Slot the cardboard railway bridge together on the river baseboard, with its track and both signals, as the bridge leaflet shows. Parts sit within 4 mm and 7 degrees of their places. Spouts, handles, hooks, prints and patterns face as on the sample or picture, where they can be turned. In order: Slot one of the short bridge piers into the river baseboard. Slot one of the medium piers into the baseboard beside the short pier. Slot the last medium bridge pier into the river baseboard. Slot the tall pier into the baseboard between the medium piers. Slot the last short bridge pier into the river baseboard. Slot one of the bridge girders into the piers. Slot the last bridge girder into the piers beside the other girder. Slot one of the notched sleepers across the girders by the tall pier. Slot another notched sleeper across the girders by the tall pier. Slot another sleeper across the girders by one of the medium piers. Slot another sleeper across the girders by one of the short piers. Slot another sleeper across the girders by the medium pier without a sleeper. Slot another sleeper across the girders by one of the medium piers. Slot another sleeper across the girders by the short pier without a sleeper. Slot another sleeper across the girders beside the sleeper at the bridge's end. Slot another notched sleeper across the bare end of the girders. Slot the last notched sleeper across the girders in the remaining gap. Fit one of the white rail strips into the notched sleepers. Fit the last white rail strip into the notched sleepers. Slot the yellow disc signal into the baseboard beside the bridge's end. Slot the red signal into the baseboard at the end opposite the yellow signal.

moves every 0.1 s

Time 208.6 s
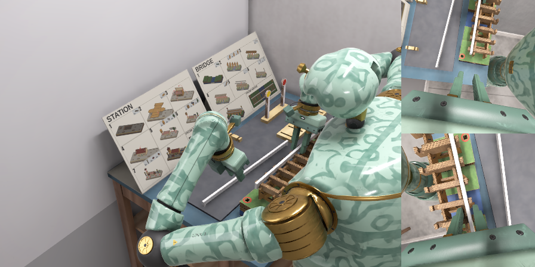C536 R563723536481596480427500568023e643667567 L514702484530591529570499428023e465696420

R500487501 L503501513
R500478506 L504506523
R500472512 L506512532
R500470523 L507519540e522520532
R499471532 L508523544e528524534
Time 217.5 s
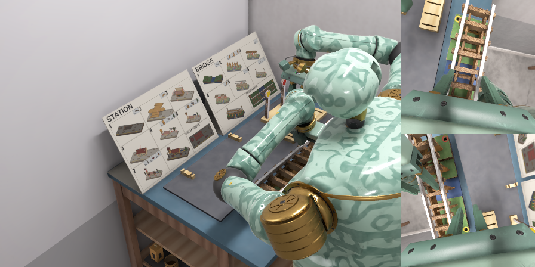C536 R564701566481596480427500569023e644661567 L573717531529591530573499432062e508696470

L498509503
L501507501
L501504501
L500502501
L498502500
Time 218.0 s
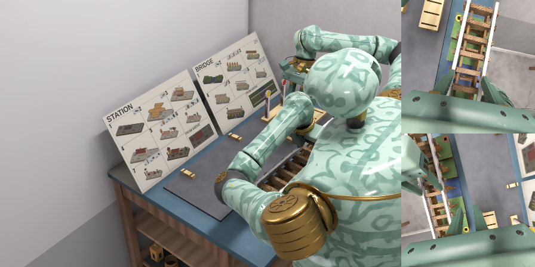C536 R564701566481596480427500569023e644661567 L573720532529591530573499431062e509698469

L498502498
L498503497
L501503497
L503504498
L502504499
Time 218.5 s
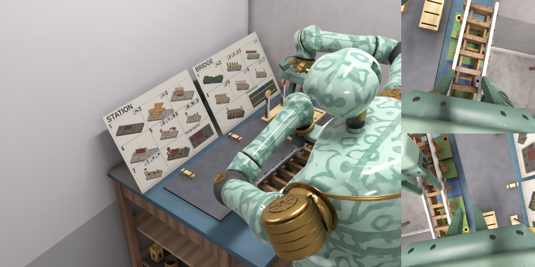C536 R564701566481596480427500569023e644661567 L573720531529591531573500432062e508698469

L501505501
L500505501
hold
hold
R498497505 L501498501
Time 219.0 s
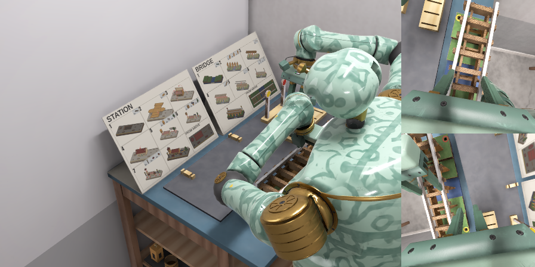C536 R564701566481596480427500569023e644661567 L573720531529591530573500432062e508698469

R495495510 L499490500
R491495519501499500500 L488481499
R487497527 L473477498e483488497
R483501534502500499500 L459478497e475490492
R481504539502500499500 L451482497e471492487
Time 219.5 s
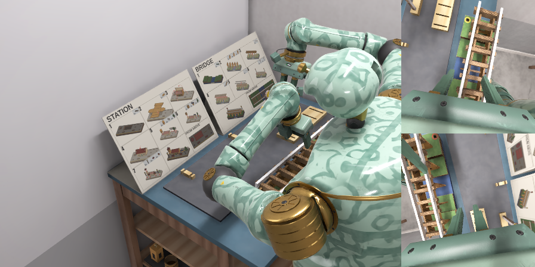C536 R558700580482597481427500568023e637661569 L560710531529591530573499432062e501693468

R480506542502499499500 L447485497e470493484
R480507542503499498500 L446487496e471493483
R481509541503499498500 L445488496e473494482
R481510540503500499500 L445489497
R483511537503500499500 L445491497
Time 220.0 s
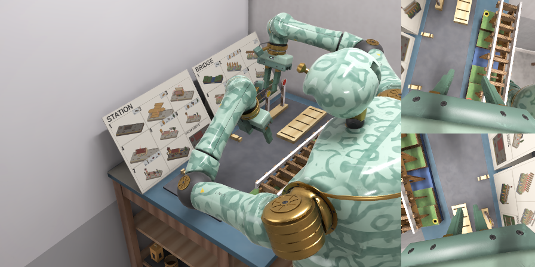C536 R548705602485598483425500567023e619662573 L531704531530591530573499431062e486690459

R486511531 L445492496
R490510521502500500500 L446492496
R494509513 L445493496e486495486
R498505506 L445494496e489496488
R499502502501500500500 L446495496
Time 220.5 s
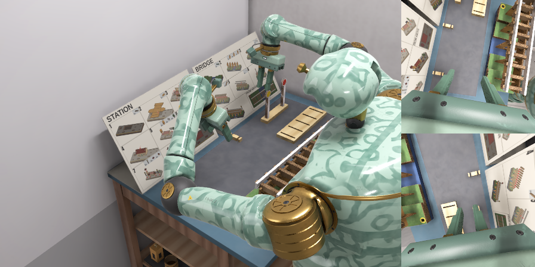C536 R545709610486598485425499566023e608663573 L502701530530591530573499431062e477686452

R500500500 L451497496
L458499497501500501500
L470502498
L481503499
L491503499
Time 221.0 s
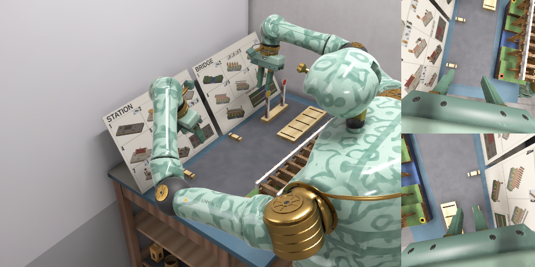C536 R545709611486598485425499566023e608663573 L484701530529591530573500431062e474684449

hold
hold
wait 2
B500499500
B503491500
B508478500
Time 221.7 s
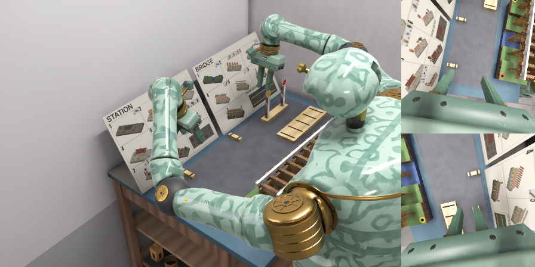C536 R545709611486598486425499566023e609663574 L484701531529591531573500431062e474684450

B512467500
L502501504499500500500 B512465500
B509473500
hold
hold
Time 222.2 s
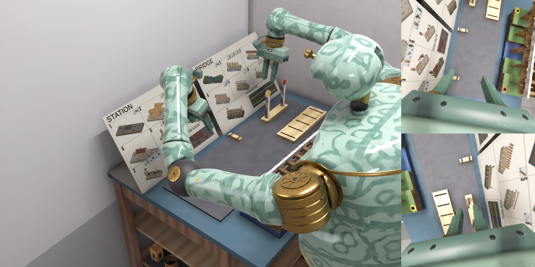C536 R551710626486598485425499566023e614663588 L491702546529591530573499431062e480684464

hold
L500499499
hold
hold
hold
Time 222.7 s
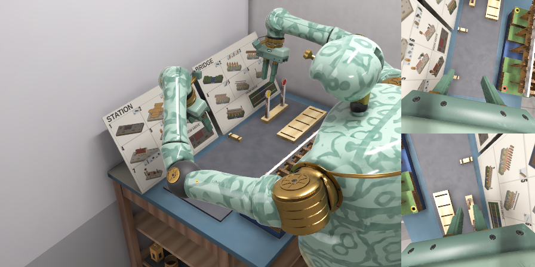C536 R551709625486598485425499566023e614663587 L490701545529591530573499431062e480684463

hold
hold
hold
R500502500
R501506500
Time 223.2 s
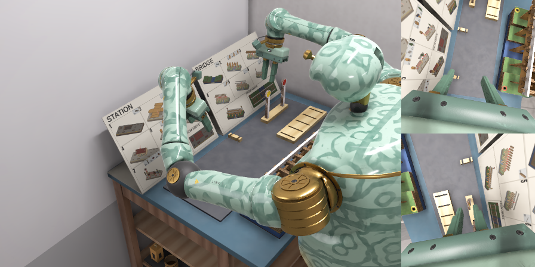C536 R551709625486598485425499566023e614664587 L490701545529591530573500431062e480684463

R501513500
R501517501
R501514500
R500509500
hold
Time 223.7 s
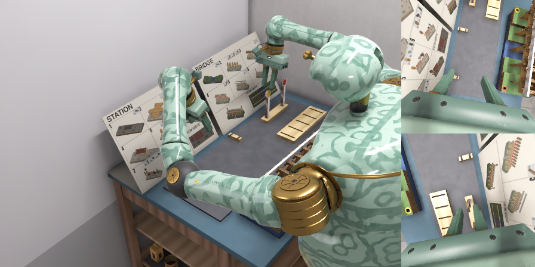C536 R551716625486598485425499566023e614667587 L490701545529591530573499431062e480684463

R500501499
hold
hold
R501504499
R502511498
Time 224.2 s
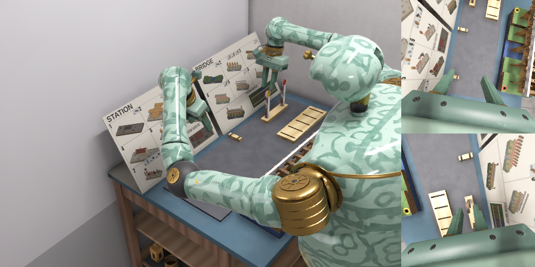C536 R551718625486598485425499566023e614667587 L490701545529591530573500431062e480684463

R502523498
R501530500
R500525500
R500513500
R500504499
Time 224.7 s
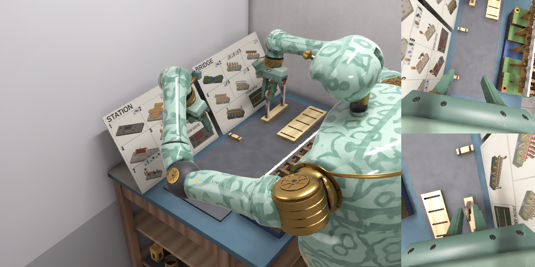C536 R551729625486598485425499566023e614673587 L490701545529591530573499432062e480684463

R501501499
hold
R501499500500500500484
hold
hold
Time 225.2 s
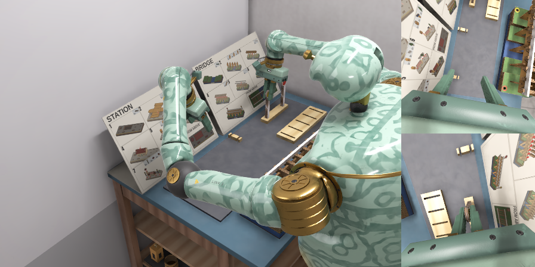C536 R551729625486598485425499566011e614673587 L490701545529591530573499431062e480684463

hold
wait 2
R500493499
R500484499
R502472498
R506464494499500499500
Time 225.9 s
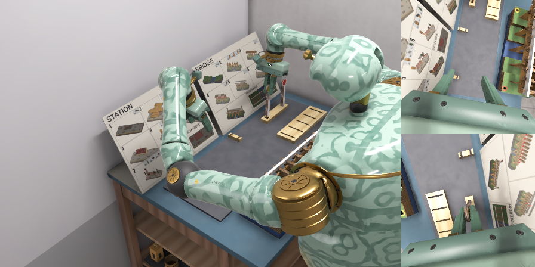C536 R552721624486598486425499566011e615670587 L490701545529591530573499431062e480684463

R518465482497500497500
R532472470496501495500
R540480463495501494500
R543486460493501494500
R543491459493501493500
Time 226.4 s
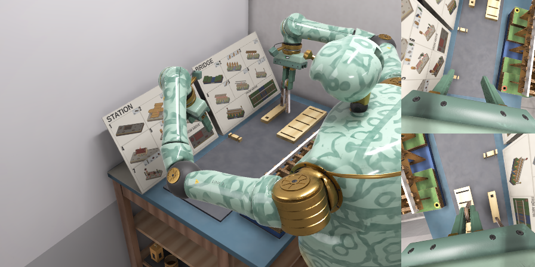C536 R569709607494597479427510567011e633664586 L490701545529591530573499431062e480684463

R544494458493501492500
R544497458493501493500
R543501459493501494500
R538507464494500494500
R531512470495500495500
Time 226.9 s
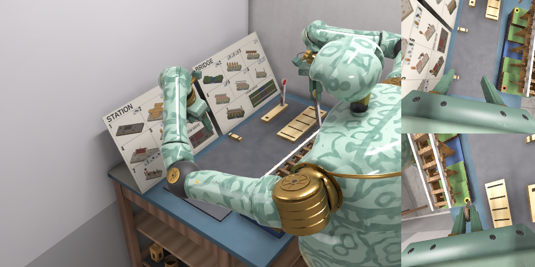C536 R589710586503595469429524566011e653663580 L490701545529591530573499431062e480684463

R519515481
R508515491
R502510497
hold
hold
hold
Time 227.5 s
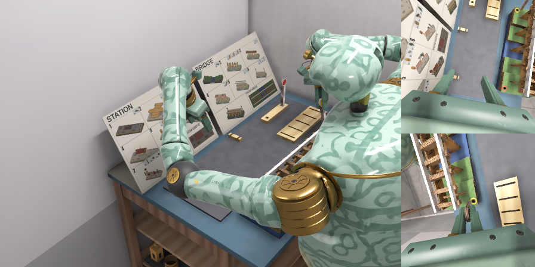C536 R592715583505594467430527566011e658664577 L490701545529591530573500431062e480684463

R500501501500500499500
R499502502
R498503502499500499500
R497504502
R497504502499500499500
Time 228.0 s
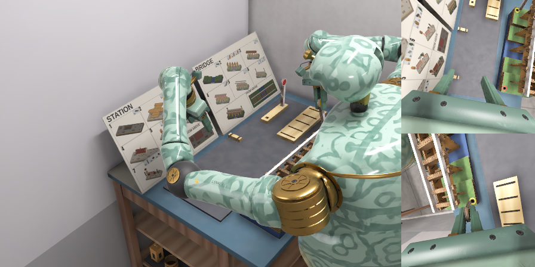C536 R591717584506594466430528566011e656664578 L490701545529591530573500432062e480684463

R497503502
R497502503
R496502503
R496501503501501501500
R498500502502501502500
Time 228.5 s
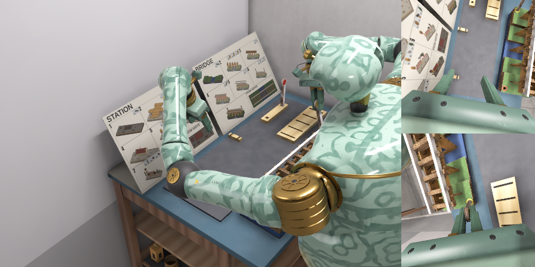C536 R589718586506594466431529566011e654665580 L490701545529591530573500432062e480684463

R501500500503500503500
R502499498504500504500
R503499498504500504500
R503499497504500504500
R504499497504500504500
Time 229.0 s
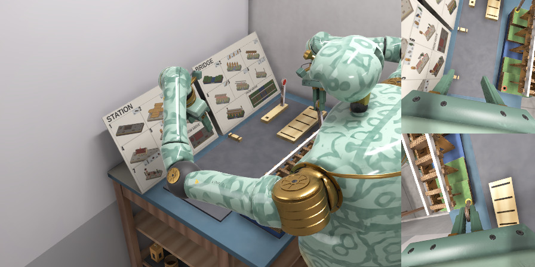C536 R590718585501596471429521568011e658664577 L490701545529591530573500431062e480684463

R504499497503500505500
R503499497503500505500
R503499497503500504500
R503499497503500503500
R504500497503500503500
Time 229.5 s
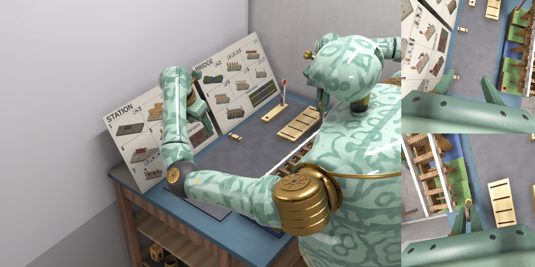C536 R592718583494597477428511569011e664663573 L490701545529591530573499431062e480684463

R504500497503500504500
R504500496503500504500
R504499496503500504500
R503500496503500503500
R504500497503500503500
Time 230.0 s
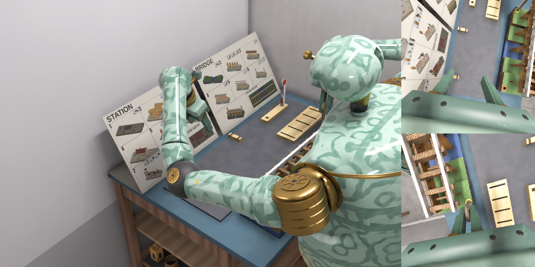C536 R594718581487598483428502569011e670662569 L490701545529591530573499431062e480684463

R504500497503500503500
R503501497502500502500
R501504498
R500506500
R500506500
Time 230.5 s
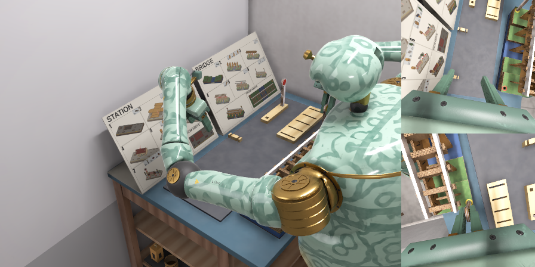C536 R595719581485598487428498569011e672662567 L490701545529591530573500432062e480684463

R501506500
R500506500
R500506500
R500505500499500499500
R500507500
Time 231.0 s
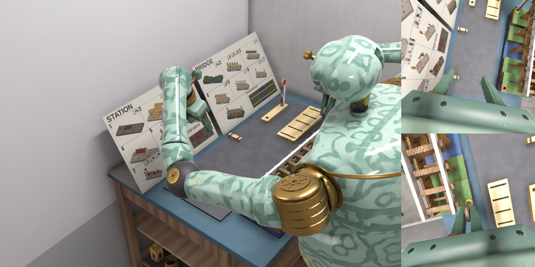C536 R595722581485598486428499569011e672662568 L490701544529591530573500431062e480684463

R500509500
hold
hold
R500505500
R500501500500500500510
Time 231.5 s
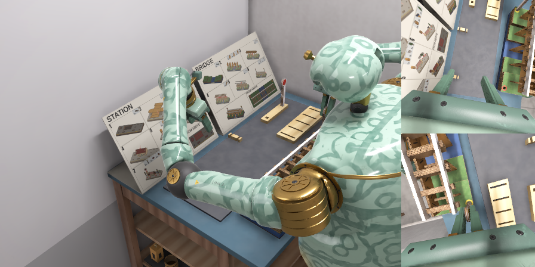C536 R594722581485598486428499569011e671662568 L490701544529591530573500432062e480684463

R500500500501500500508
hold
R500498499500500500500
hold
hold
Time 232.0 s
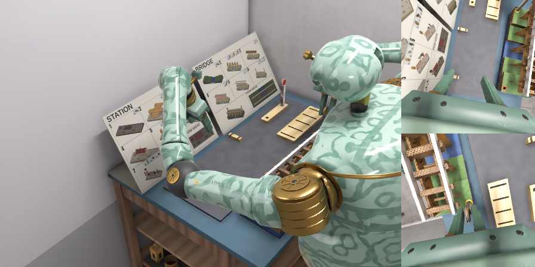C536 R594722581485598486428499569019e671662568 L490701545529591530573500432062e480684463

hold
hold
R501494499
R500486500
R500475501
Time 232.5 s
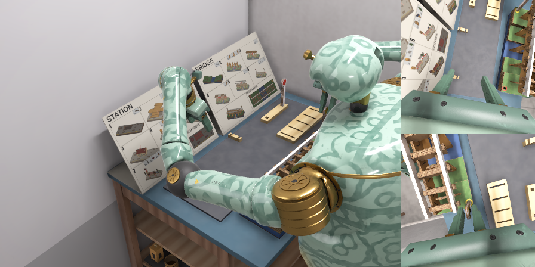C536 R594718581485598486428499569019e672662568 L490701545529591530573500432062e480684463

R498467504
R493468516501500499500
R487473530502499498500
R482482540503499497500
R480491544503499497504e467501521
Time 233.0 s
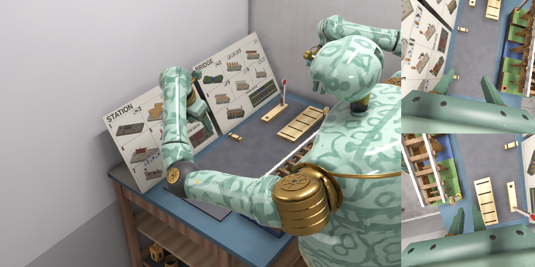C536 R589704595489599489427499568019e664662574 L490701545529591530573500432062e480684463

R480497545504500497500e466499519
R480499547504500497500e464498517
R480503547505499497500
R480505547505499497500
R481507546505499497500
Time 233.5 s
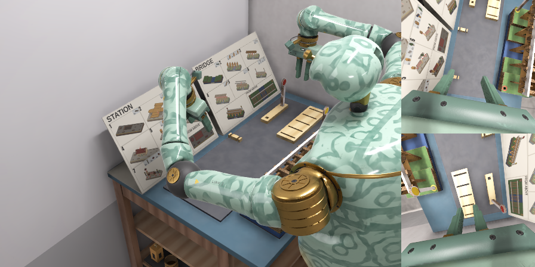C536 R579705619494600494426500567023e645662583 L490701545529591530573500432062e480684463

R480510546505499497500
R480513545505500497500
R481514544504500497500
R484516539504500498500
R487519531
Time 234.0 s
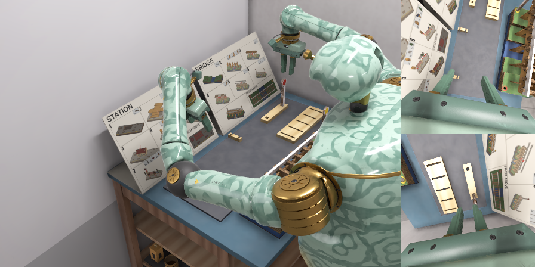C536 R571712642499600498426501567023e620664587 L490701545529591530573500432062e480684463

R493518519503499499500
R497515509
R500509503
hold
hold
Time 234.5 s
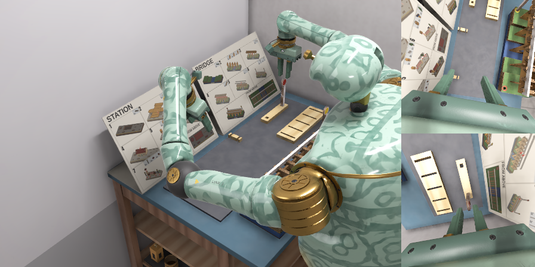C536 R569717645500600500425500566023e612666587 L490701545529591530573500431062e480684463

hold
R501505500
R501512500501501500500
R501523500
R500530500
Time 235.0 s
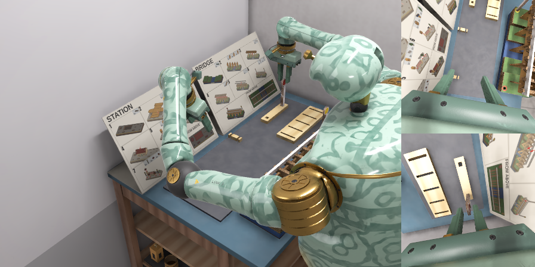C536 R570724646500600501426500567023e613669587 L490701545529591530573500431062e480684463

R500524500
R500513500
R501504500
hold
hold
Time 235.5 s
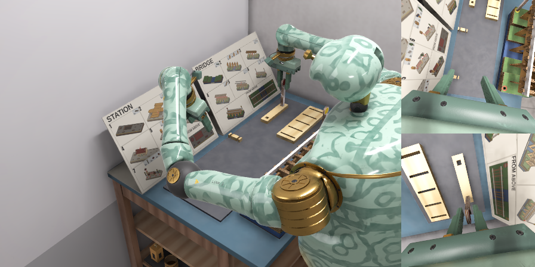C536 R570730646500600501425499567023e612672586 L490701545529591530573500431062e480684463

R500499499500500500485
hold
hold
R501500500
R501500500500500500497
R500500499500500500497
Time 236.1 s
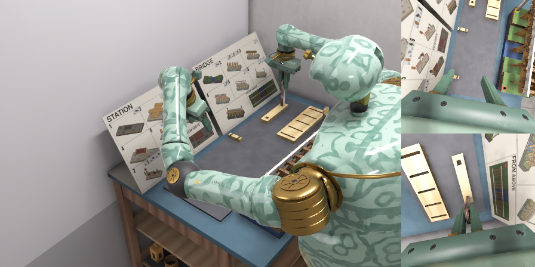C536 R570730646500600501425499567011e612672586 L490701545529591530573500431062e480684463

hold
hold
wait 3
R500493500
R500485499
R500473497
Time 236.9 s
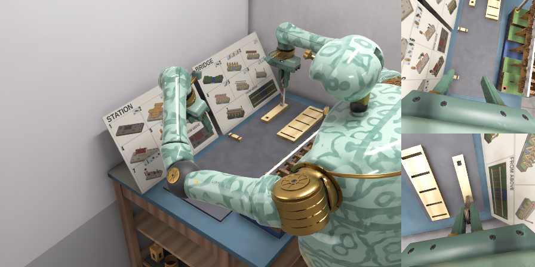C536 R569727646500600501426499567011e612671587 L490701545529591530573499431062e480684463

R498466492e507484503
R493471476499500499500e516485502
R488480459498500498500
R486487450497500498500
R485490448497500498500
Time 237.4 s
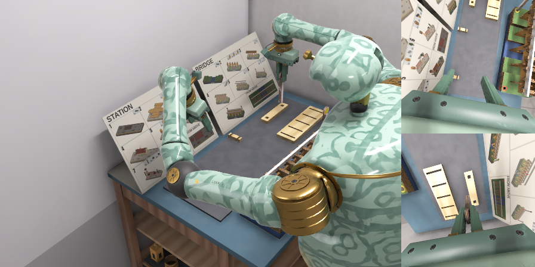C536 R564714631502600500426501567011e621665587 L490701545529591530573499431062e480684463

R484492447497500498500
R483493447497500498500
R484495447497501498500
R483495446497501498500
R483495446497500497500
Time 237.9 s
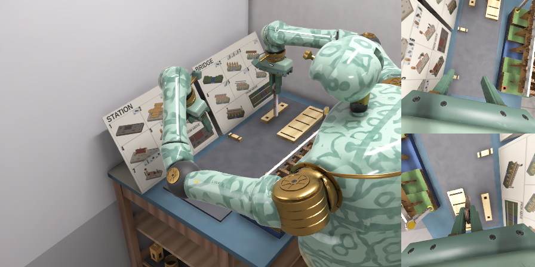C536 R555711604505600497426506567011e621662587 L490701545529591530573499431062e480684463

R483496447497500497500
R484496447497500497500
R484497447497501497500
R483497446497501498500
R483497446497500498500
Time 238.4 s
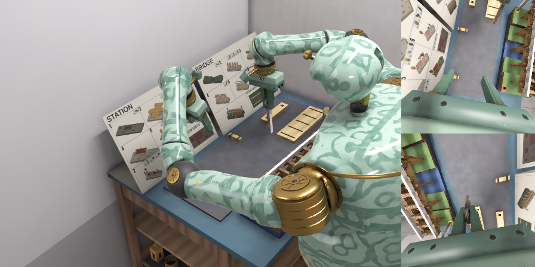C536 R545709577510599492427513568011e611659587 L490701545529591530573499431062e480684463

R484497446497500497500
R484498447497501497500
R483498447497501498500
R484499448497500498500
R484500448497500498500
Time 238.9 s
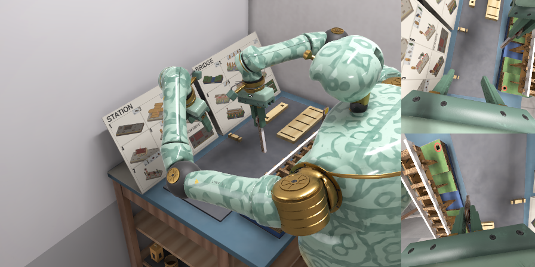C536 R535709550515598488428519567011e594655583 L490701545529591530573499431062e480684463

R484500448497501498500
R484500448498501498500
R484501448498500498500
R484502447498500499500
R484504449498500499500
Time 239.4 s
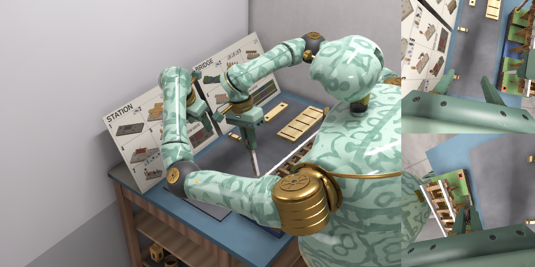C536 R525709522519597484430524567011e574654572 L490701545529591530573499431062e480684463

R485507455498501499500
R488510462
R493512476498500500500
R497513490
R499508498
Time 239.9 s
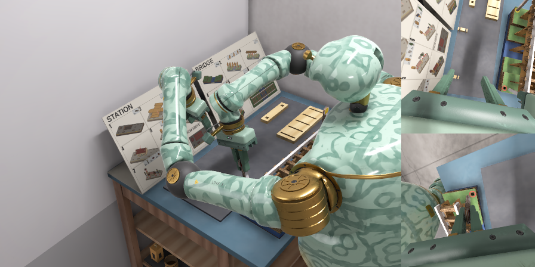C536 R519715506520596481430527566011e563657563 L490701544529591530573500431062e480684463

hold
hold
hold
R501500500
R500501501
R498503501500500499500
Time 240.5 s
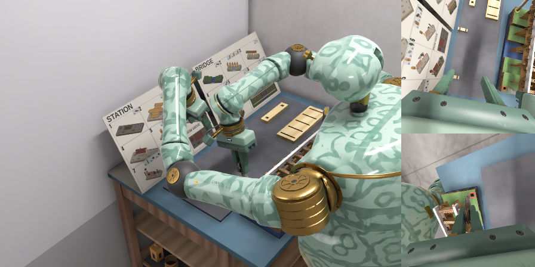C536 R519716506520596481430527566011e563658563 L490701545529591530573500431062e480684463

R497504502
R497504502
R497503502
R497502502
R497502503
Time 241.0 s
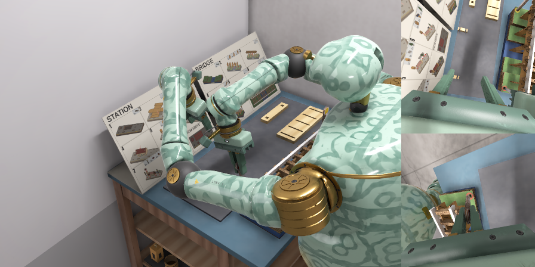C536 R517718508521596481431528566011e562660562 L490701545529591530573500432062e480684463

R497502503
R497501502501500501500
R499500500502500502500
R501499499504500504500
R502499498504500505500
